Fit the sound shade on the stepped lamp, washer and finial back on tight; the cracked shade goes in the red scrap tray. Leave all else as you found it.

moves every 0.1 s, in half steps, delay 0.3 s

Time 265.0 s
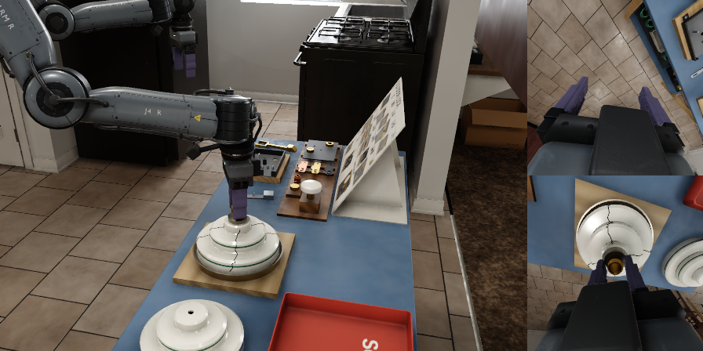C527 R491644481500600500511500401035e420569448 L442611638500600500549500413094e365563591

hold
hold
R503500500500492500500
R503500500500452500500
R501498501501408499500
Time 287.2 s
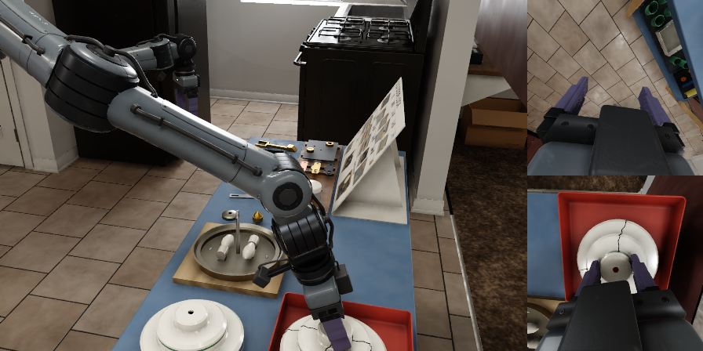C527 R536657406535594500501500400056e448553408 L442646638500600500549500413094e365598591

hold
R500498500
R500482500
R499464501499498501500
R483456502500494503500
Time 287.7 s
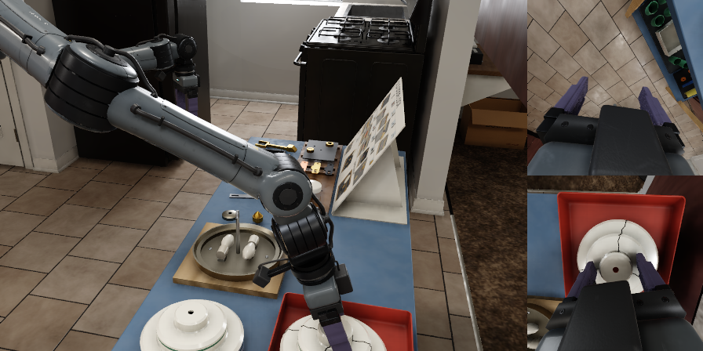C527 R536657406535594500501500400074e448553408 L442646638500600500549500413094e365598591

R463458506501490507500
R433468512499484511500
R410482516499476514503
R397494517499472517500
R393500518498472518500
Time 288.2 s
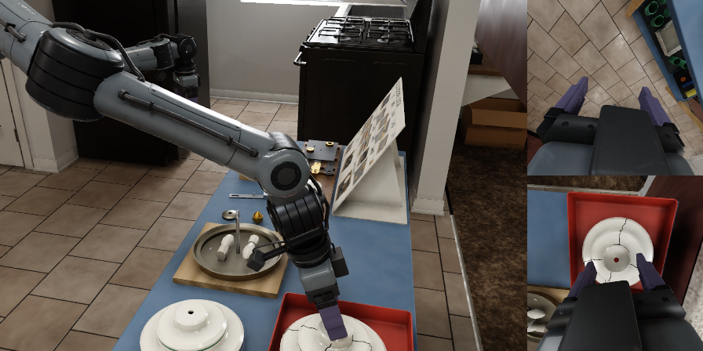C527 R532648406532595501505500400074e445546401 L443646638500600500549500413094e366598591

R393502518496472517500
R391506517495470518500
R391508517495470518500
R394510517493472517500
R403512514494476514500
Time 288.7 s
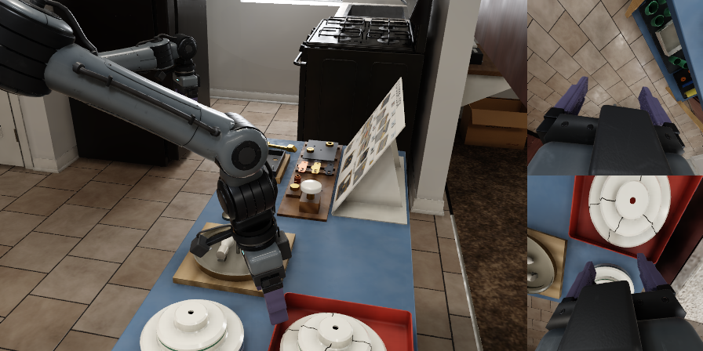C527 R505645411517598505529499404077e435534390 L442646638500600500549500413094e366598591

R417516512495478512503
R443518508495484510500
R467516505497490505500
R484512503
R494506500
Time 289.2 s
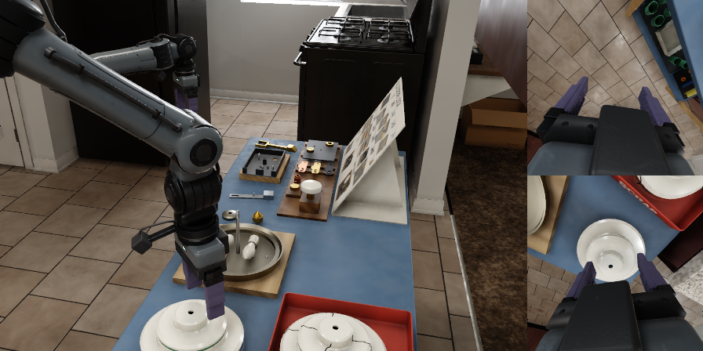C527 R478648415503600501552500415077e429528386 L442646638500600500549500413094e366598591

hold
hold
hold
R500516497500500500495
R500532494500500500494
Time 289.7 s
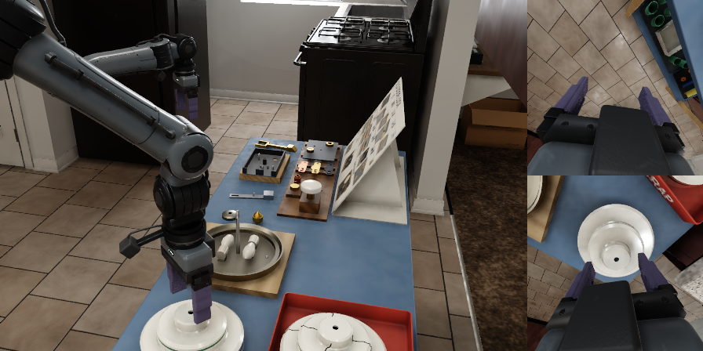C527 R473651416500600500556500417080e430529386 L442646638500600500549500413094e365598591

R500538497
R500532500
R500518500
R500506500
hold
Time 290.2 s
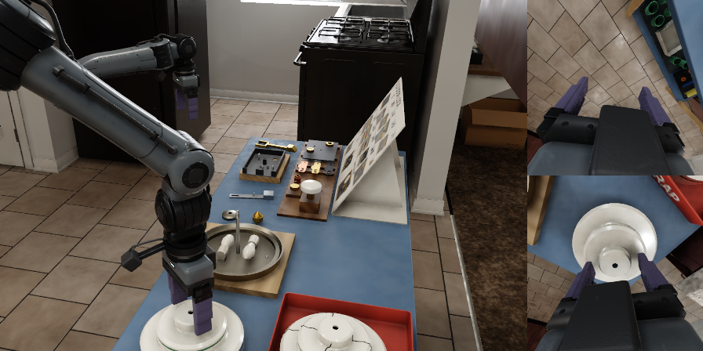C527 R473657415500600500556500417077e431532387 L442646638500600500549500413094e365598591

R500500500500502500460
R500500500500502500460
R500500500500500500460
R500500500500500500490
R500500500500500500490
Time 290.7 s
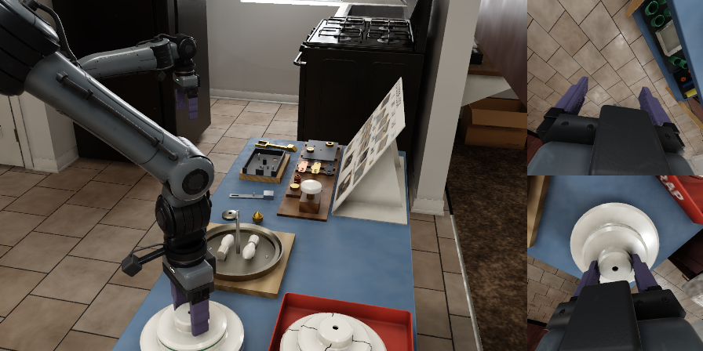C527 R473659415500600500555500417057e432534388 L442646638500600500549500413094e365598591

R500500500500500500490
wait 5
R500480500
R501456501
R505432503500498500500
R505412512500494500500
R508406527500488500500
R513410545501484501500
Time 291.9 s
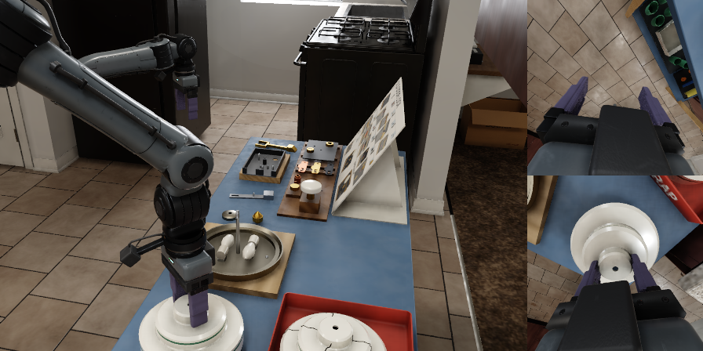C527 R473653416500600500556500417057e431531387 L442646638500600500549500413094e365598591

R519422566501478501500
R524434581500470500500
R526452592500466500500
R529468598500464500500
R528482601500464500500e561548547
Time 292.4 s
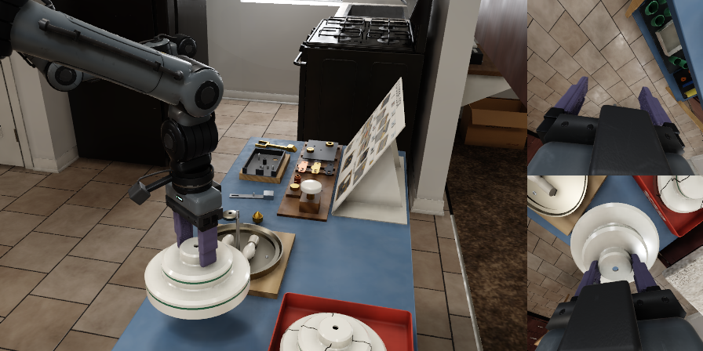C527 R477630427500600500568500427057e428524385 L442646638500600500549500413094e365598591

R528490604500462500500e562548557
R531494604501462499500e563540564
R526506601501464501500e563532573
R527510599501464499500e561516577
R524522596501464499500e557502578
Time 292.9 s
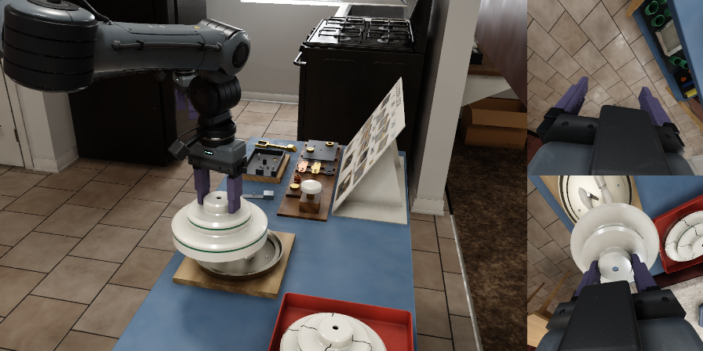C527 R484623455500600500589500455057e442537396 L442646638500600500549500413094e365597591

R520542573500474500500e543502566
R513558545500484500500e528504550
R506566519e514514531
R501566504501498499500e505520517
R499552499
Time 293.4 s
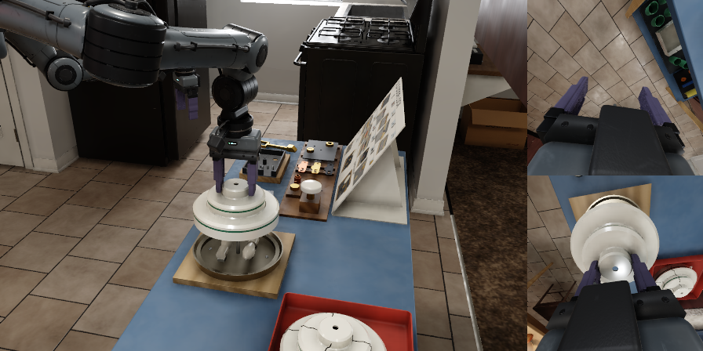C527 R491631479499600500599501484057e458541416 L442646638500600500549500413094e365597591

R497532497500500500500
R500514497
hold
hold
hold
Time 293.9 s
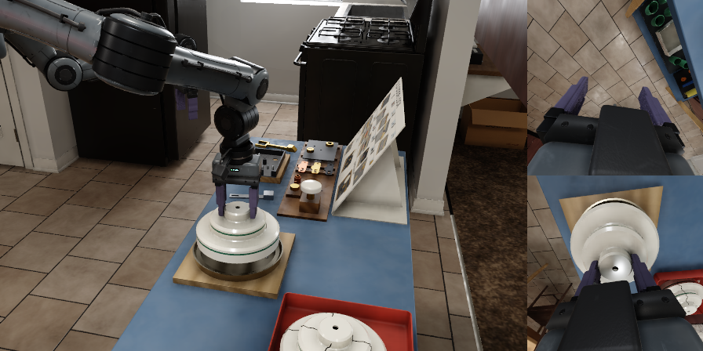C527 R491645480500600500599500486057e460545422 L442646638500600500549500413094e365597591

hold
R500498500
R500502500
R500508500
R500510500
R501508499
R503508500
R501510501
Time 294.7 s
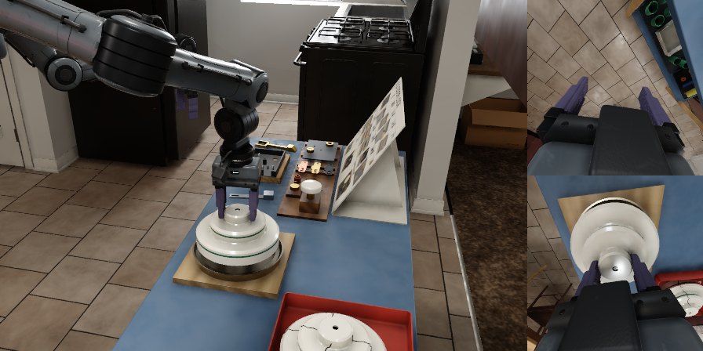C527 R491647480500600500599500486057e460546422 L442646638500600500549500413094e365597591

R499510501
R499508499
R501508499
R501508501
R501508501
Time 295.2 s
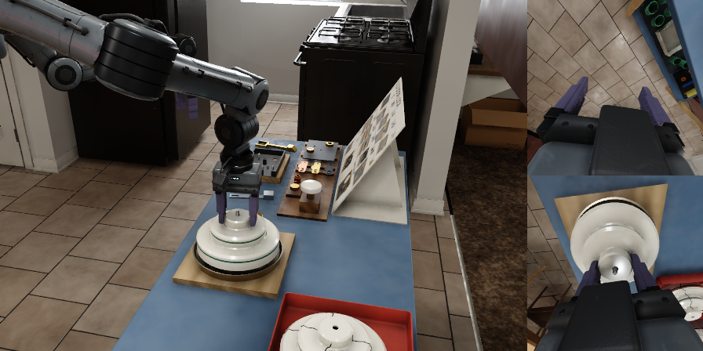C527 R491650480500600500599500486057e460548423 L442646638500600500549500413094e365597591

R500504500
hold
hold
hold
R500502500500500500516
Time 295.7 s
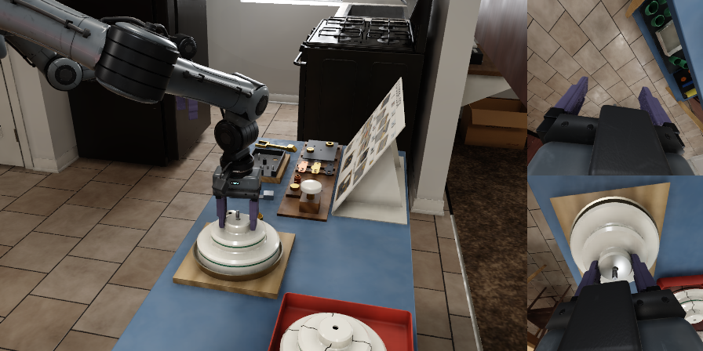C527 R491652480500600500599500486057e460549424 L442646638500600500549500413094e365597591

hold
hold
hold
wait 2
R500498500
R500484500
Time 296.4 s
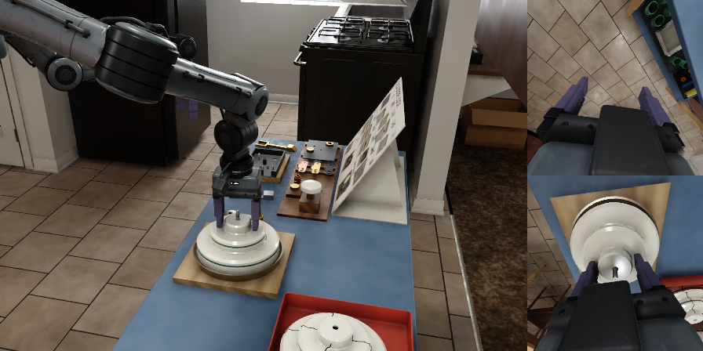C527 R491652480500600500599500486073e460549423 L442646638500600500549500413094e365597591

R500464500
R501444501
R500432506500496500500
R497446524500482500500
R492474548499468501496
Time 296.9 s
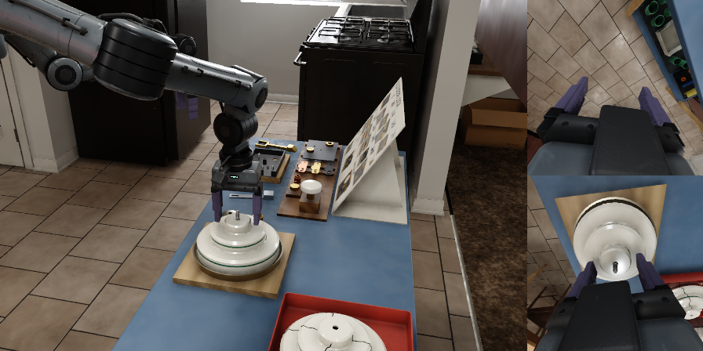C527 R491647480500600500599500486073e459547422 L442646638500600500549500413094e365597591

R487506573499454501500
R485532586500442500495e524516572
R485548588500438500500e521520580
R487554590500440500500e515526586
R485560588500442500500e510528593
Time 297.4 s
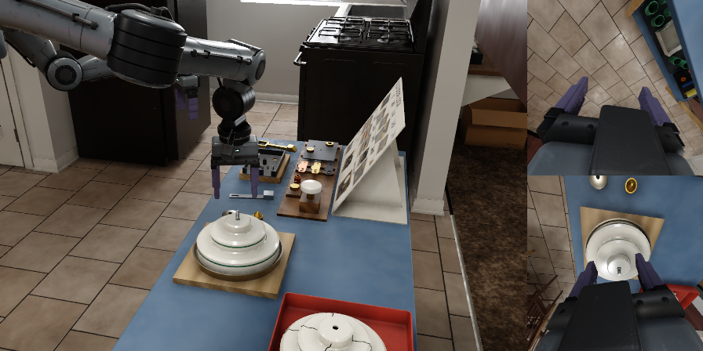C527 R489640493500600500599500515068e462545428 L442646638500600500549500413094e365597591

R485560586500442500497
R487558579501446499500
R489554569501454499500
R490546546500466500500
R496534525500480500500
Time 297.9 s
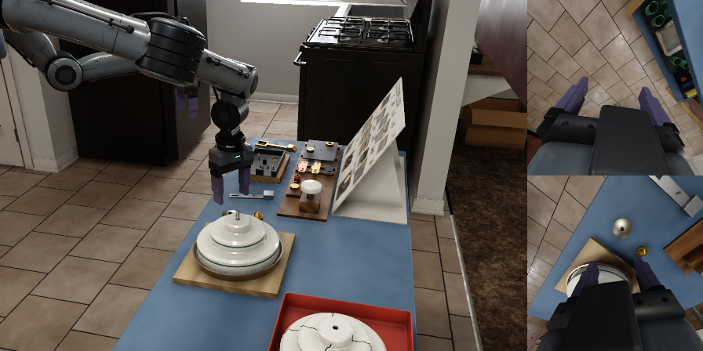C527 R485656517500600500575501567065e466552453 L442646638500600500549500413094e365597591

R499520511
R501508504501498499500
hold
hold
hold
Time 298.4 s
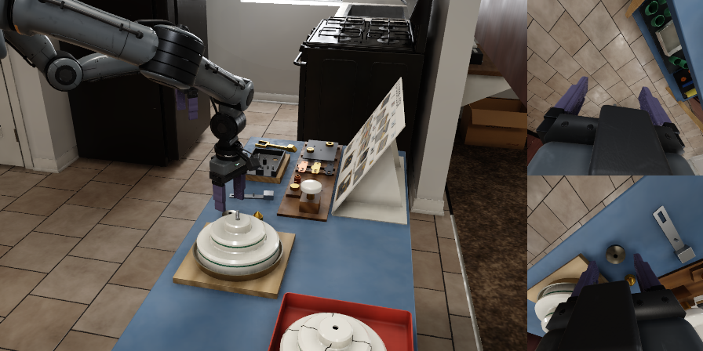C527 R483665526500600500558500581065e464557467 L442646638500600500549500413094e365597591

hold
R499512499500500500496
R499524499500500500492
R499530499
R500530500500502500495
R500528500
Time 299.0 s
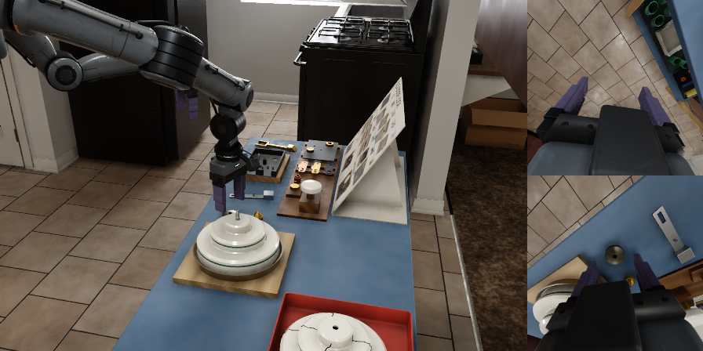C527 R484666526500600500558500582065e464558467 L443646638500600500549500413094e365597591

R499522501
R500510500
hold
hold
R500500500500500500460
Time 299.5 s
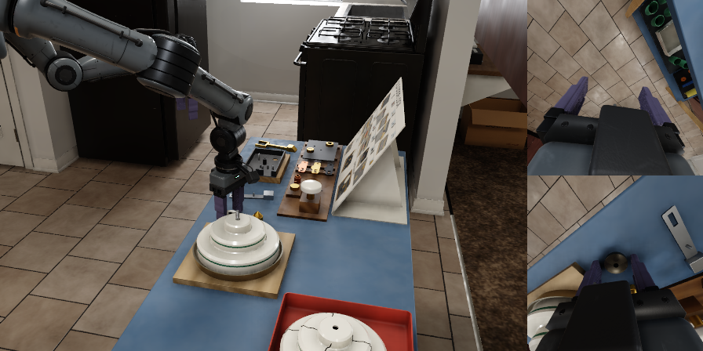C527 R483674526500600500558500581054e462562470 L442646638500600500549500413094e365597591

R500500500500500500460
R500500500500500500460
hold
R500500500500500500460
R500500500500500500490
R500500500500500500490
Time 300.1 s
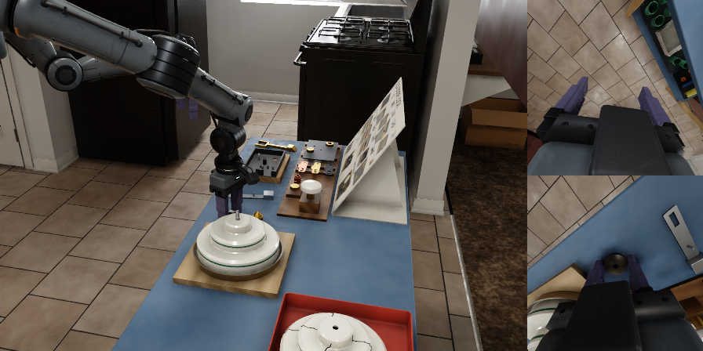C527 R483674526500600500558500581041e462562470 L442646638500600500549500413094e365597591

R500500500500500500490
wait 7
R500482500
R501462499
R503440492500498500500
R504426483500496500500
R506420468500494500500
R508422449499490501500e518448439
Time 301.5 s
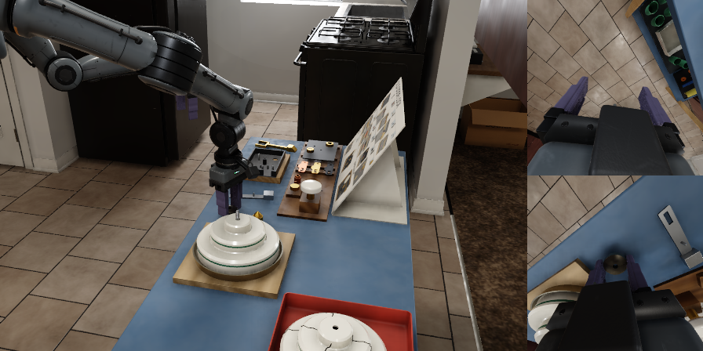C527 R483669526500600500558500581040e463560468 L442646638500600500549500413094e365597591

R511432434499488501500e511450428
R513444421500486503500e503458419
R513458413500484503500e496464418
R515466409500482500500
R515470409500482500500
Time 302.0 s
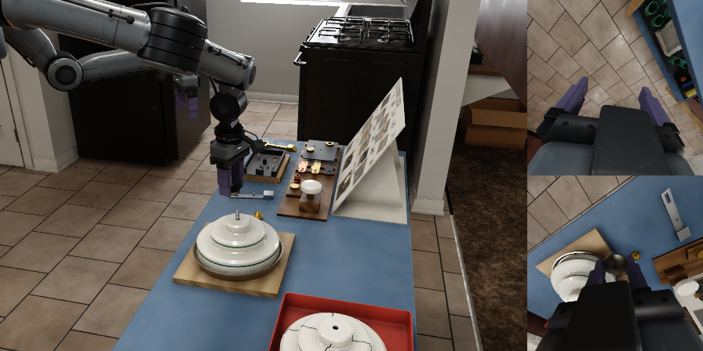C527 R486648513500600500551500586040e467548452 L443645638500600500549500413094e365597591

R515474412500482500500
R514484423500486500500
R510494440500488500500
R506504462
R504514483500496500500
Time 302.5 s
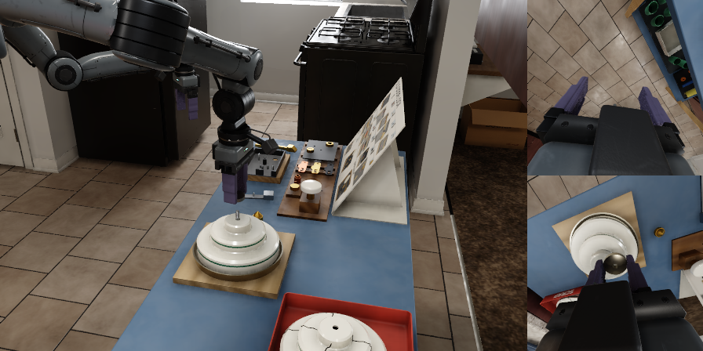C527 R490639488500600500536500593040e464539429 L442646638500600500549500413094e365597591

R500512494
R499506499
hold
hold
hold
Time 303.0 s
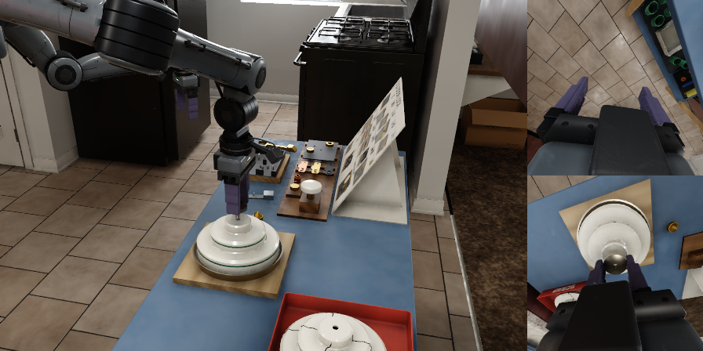C527 R491641481500600500531500595040e461539422 L442646638500600500549500413094e365597591

R500502500
R500506500
R500510500
R500512500
R500512500
R500510500
R500510500
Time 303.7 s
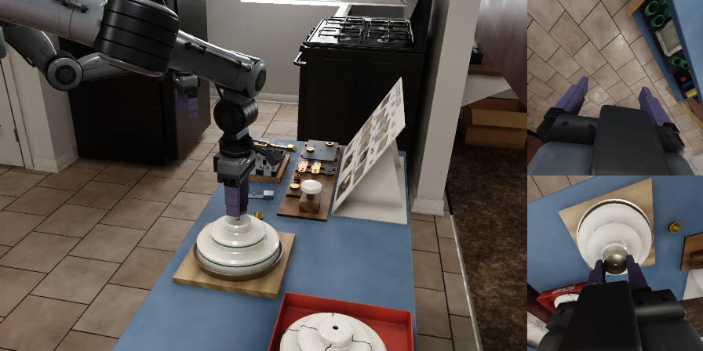C527 R491642481500600500531500595040e461539422 L442646638500600500549500413094e365597591

R501510499
R500512500
R500512500
R500510500
hold
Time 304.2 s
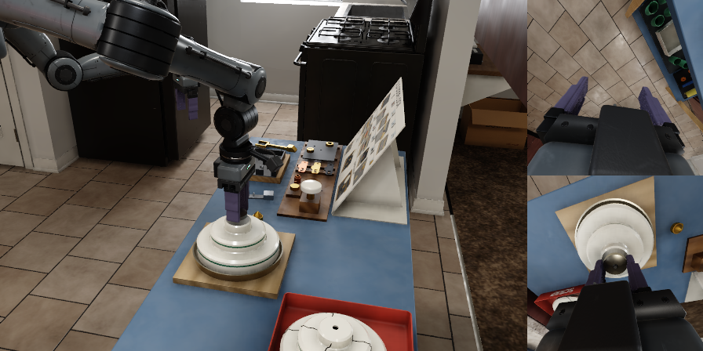C527 R491645480500600500531500595040e461541423 L442646638500600500549500413094e365597591

hold
hold
R500500500500500500514
hold
hold
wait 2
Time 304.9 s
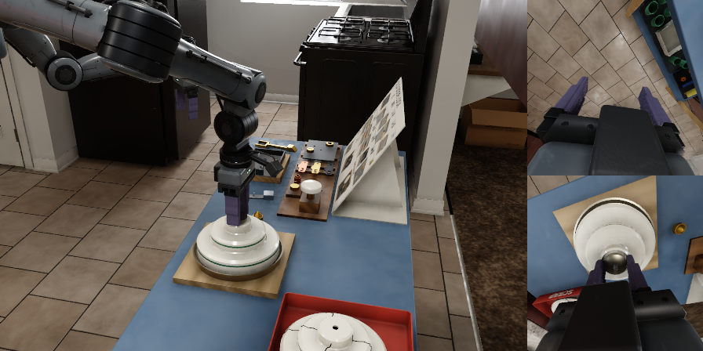C527 R491647480500600500531500595040e461542424 L442646638500600500549500413094e365597591

hold
R500492500
R500474500
R503460506500496500500
R505458514500490500500
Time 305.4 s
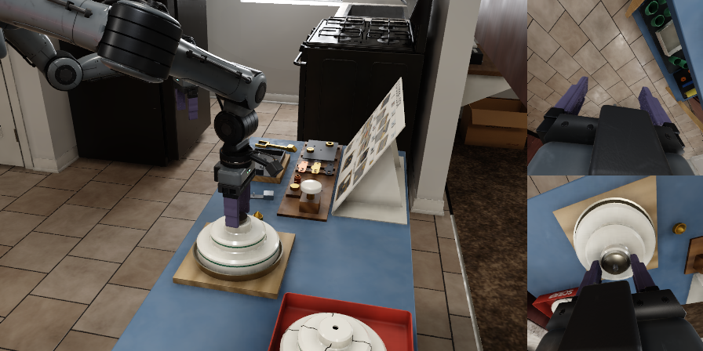C527 R491647480500600500531500595054e461542424 L442646638500600500549500413094e365597591

R508468533500474500500e514480525
R514486555499454501500
R520504573500440500497
R521520583500432500500
R521530586500430500500
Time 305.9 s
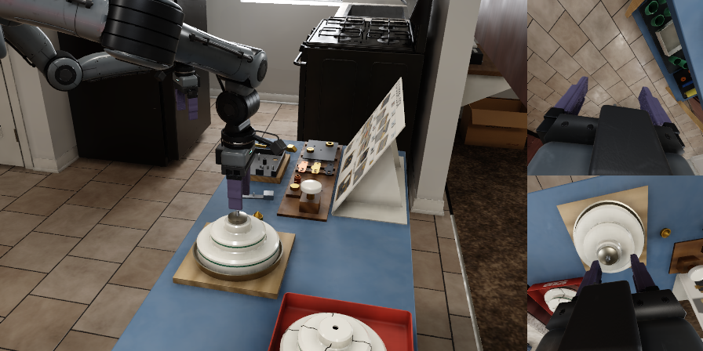C527 R492638486500600500516500599054e463537425 L442646638500600500549500413094e365597591

R522536588500430500500
R521546583501432499500
R519556575501438499500
R514564557500452497500
R511566539500468497500
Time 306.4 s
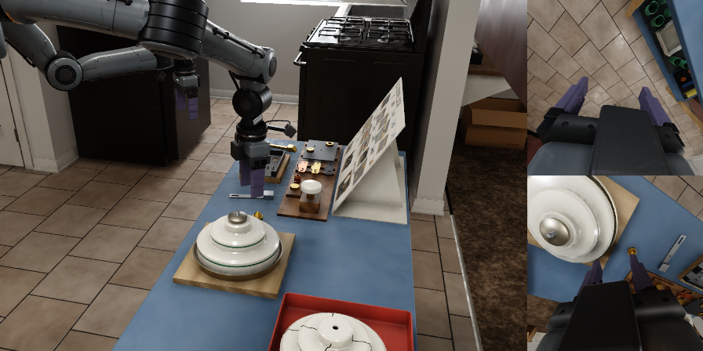C527 R498646509499600500453500588051e469540449 L442646638500600500549500413094e365597591

R506558522500482500497
R502542509500492500500
R501526501
hold
R500504500
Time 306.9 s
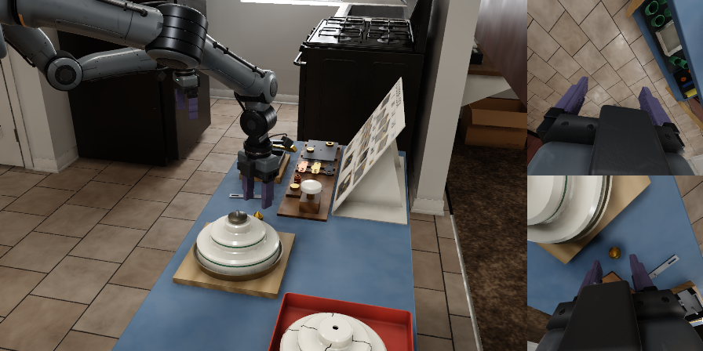C527 R501662521499600499426500567051e466549471 L442646638500600500549500413094e365597591

hold
hold
hold
R501512499500500500495
R500524497500500500493
R499532499
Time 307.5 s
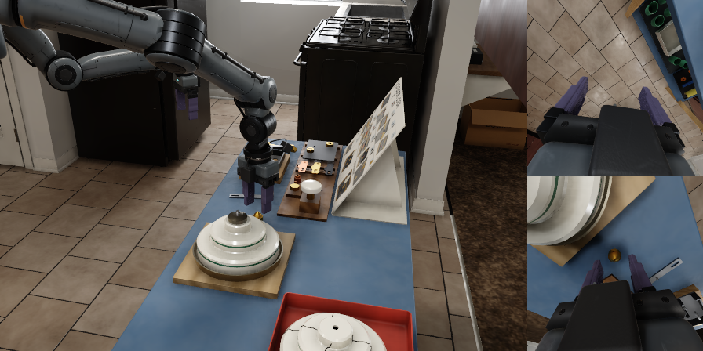C527 R501664521500600500426500567048e465552473 L442646638500600500549500413094e365597591

R500534500
R500530500
R501524499
R500514500
R500504500501500499497
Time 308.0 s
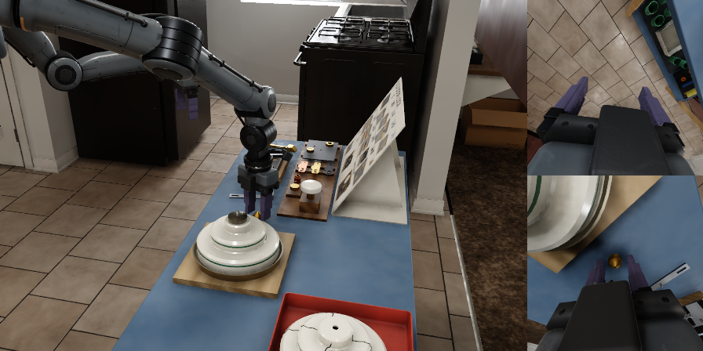C527 R501671521500600500426500567041e463556476 L442646638500600500549500413094e365597591

hold
hold
R500500500500500500460
hold
hold
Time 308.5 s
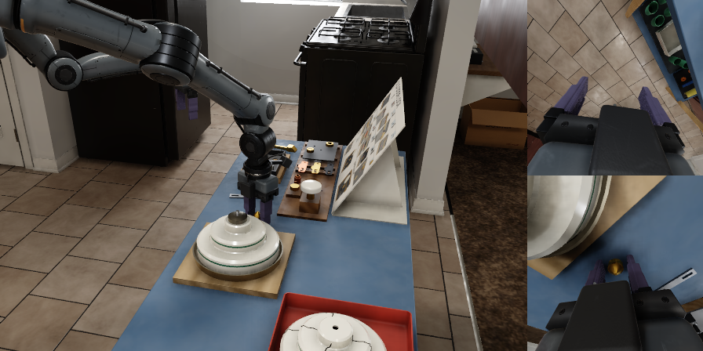C527 R501674521500600500426500567041e462558477 L442646638500600500549500413094e365597591

hold
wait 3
R500482500
R501462499499498501500
R502440493499494501500
R496426487500488500500
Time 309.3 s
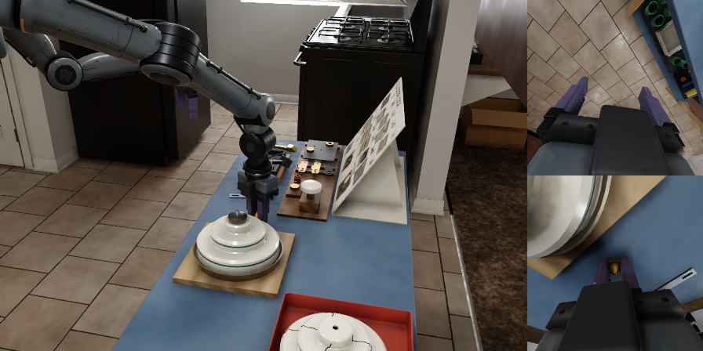C527 R501674521500600500426500567023e462558477 L442646638500600500549500413094e365597591

R492420470500474500500e528430438
R488420454500460503500
R484430440500446503500
R481442428500436500500
R479454420500430500500
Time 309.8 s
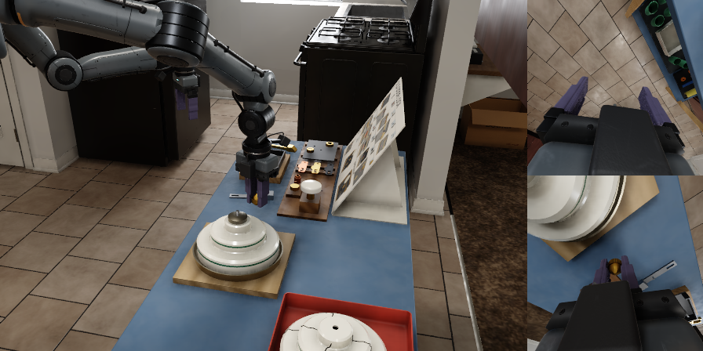C527 R501658517501600500419501558023e468545466 L442646638500600500549500413094e365597591

R478464418500428503500
R476472419500428503500
R479476422499430501500e482484422
R483484432499440501500e480504429
R487494447500454500500e483506445
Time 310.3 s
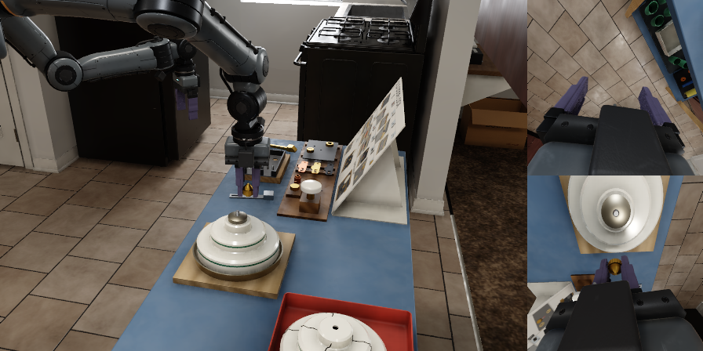C527 R495642497500600500400500501023e469530443 L442646638500600500549500413094e365597591

R493506468500470500500e492506473
R498514486500486500500e499506493
R499512496500494500500
hold
hold
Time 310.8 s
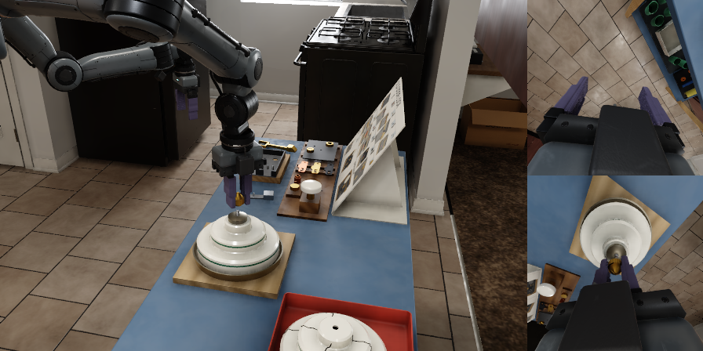C527 R491639481500600500412500452023e464528426 L442646638500600500549500413094e365598591

hold
hold
R500502500
R500508500
R499510501
R499510501
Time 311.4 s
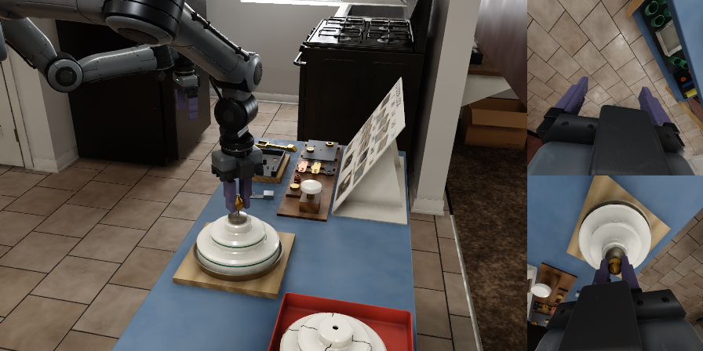C527 R491641480500600500413500450023e464529426 L442646638500600500549500413094e366598591

R500510500
R499508499
hold
hold
R500502500500550500500
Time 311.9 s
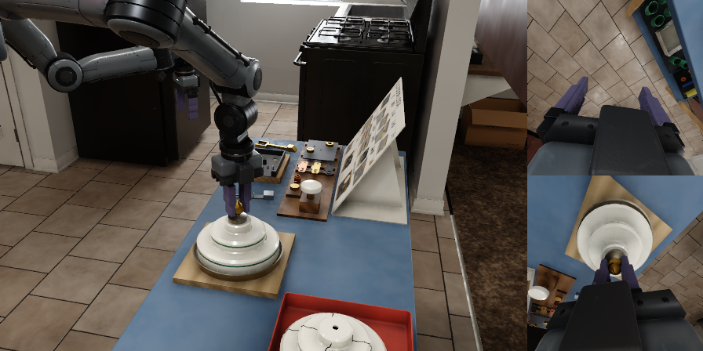C527 R491644480500600500413500450023e464530427 L442646638500600500549500413094e366598591

R500502500500598500500
R500502500500614500500
R500502500500616500500
R500502500500616500500e497512497
R500502500500616500500
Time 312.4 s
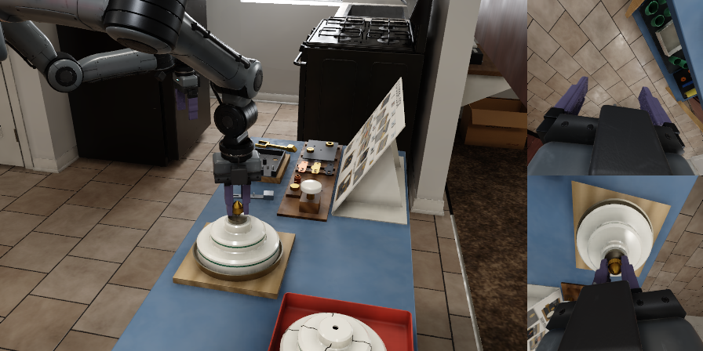C527 R491644480500600500400500495023e464532426 L442646638500600500549500413094e366598591

R500502500500616500500
R500502500500616500500
R500502500500614500500
R500502500500614500500e497510497
R500502500500616500500
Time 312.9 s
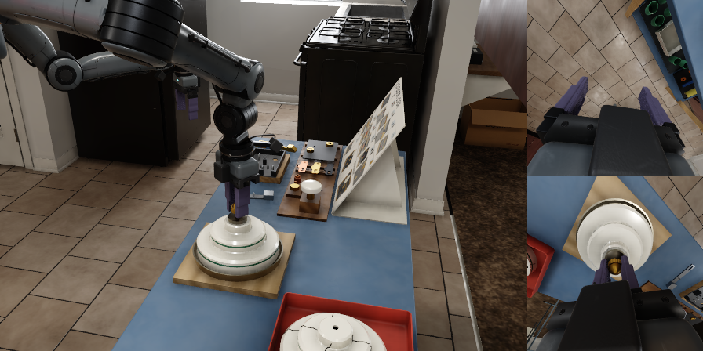C527 R491644480500600500452500588023e463536424 L442646638500600500549500413094e365597591

R500502500500616500500
R500502500500614500500
R500502500500614500500
R500502500500616500500e499510501
R499502501500616500500
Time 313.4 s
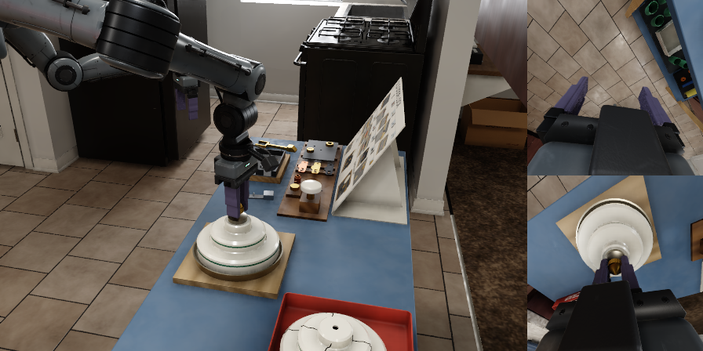C527 R491644480500600500557500582023e461540423 L442646638500600500549500413094e365597591

R499502501500614500500
R499502501500614500500
R500502500500616500500e496508496
R499502501500616500500
R499502501500616500500
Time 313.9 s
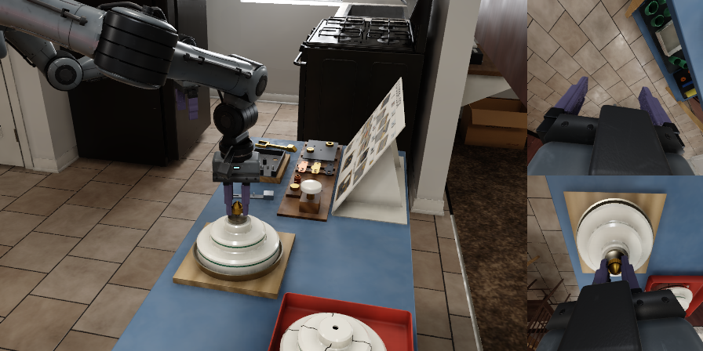C527 R491644480500600500599500487023e460543422 L443646638500600500549500413094e365597591

R499502501500614500500
R499502501500614500500e497510500
R499502501500608500512
R499502501500566500500
R499502501500522500500
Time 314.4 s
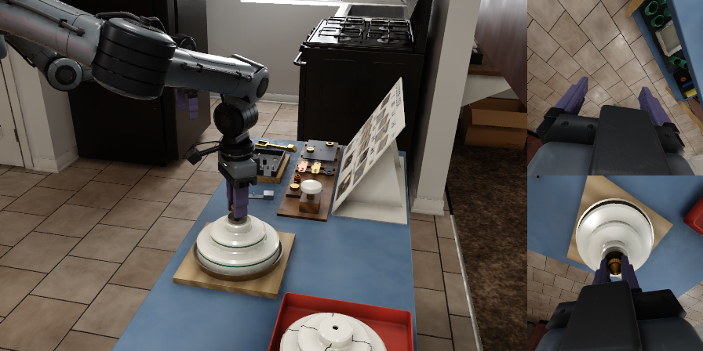C527 R491644480500600500533500405023e459547421 L443646638500600500549500413094e365597591

R500502500
hold
hold
hold
R500500500500452500500
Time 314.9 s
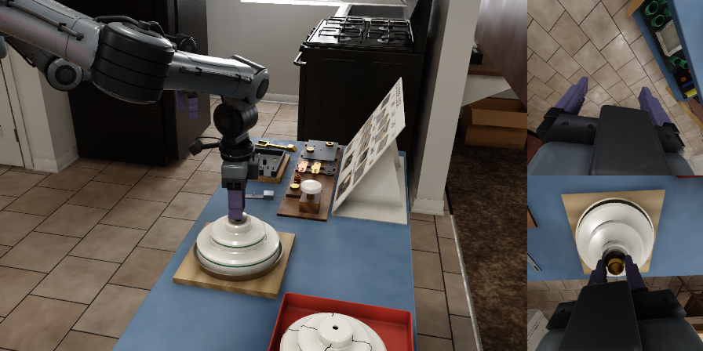C527 R491644481500600500492500400035e459548421 L442646638500600500549500413094e365597591

R500500500500402500500
R500500500500386500500e505486503
R500500500500386500500
R501498501500384500500
R500500500500384500500
R500500500500386500500e505484503
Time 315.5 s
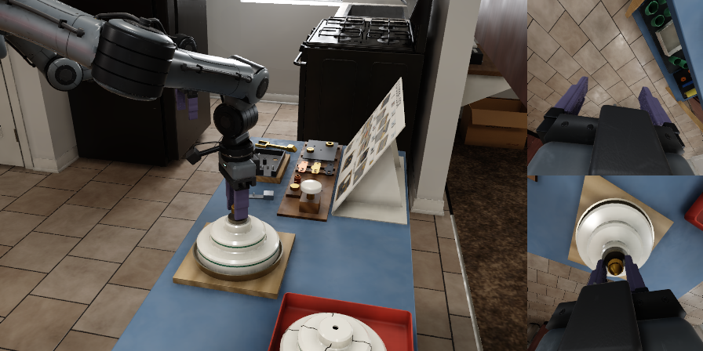C527 R491644480500600500549500413035e459546422 L442646638500600500549500413094e365597591

R500500500500386500500
R500498500500384500500
R500500500500384500500
R500500500500386500500e505488506
R500500500500386500500
